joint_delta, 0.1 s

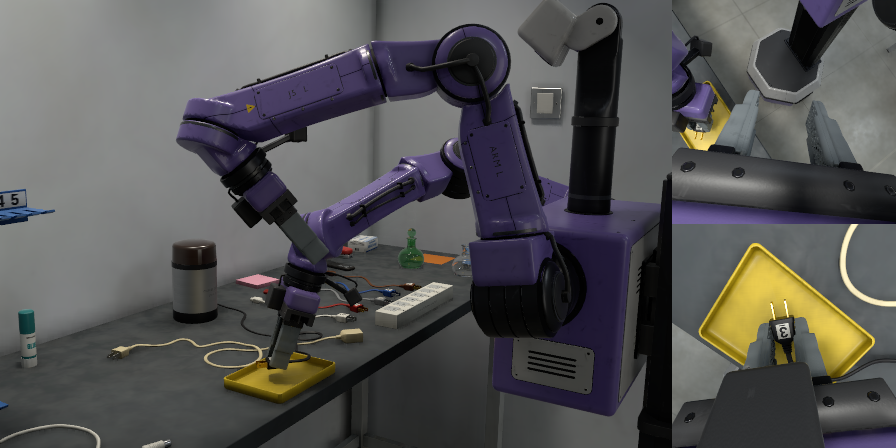R joints 117 -15 64 72 -45 -65 49, 474 204 840, 21 23 -95, 74 -68 0, 23. L joints 169 -3 -26 101 74 -139 73, 349 296 1053, -43 -47 -77, -73 68 0, 48. Torso joints 600. Camera -202 1110 1262, 52 -83 -18, -85 -53 1

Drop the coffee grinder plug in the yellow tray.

R496497496498497505499477
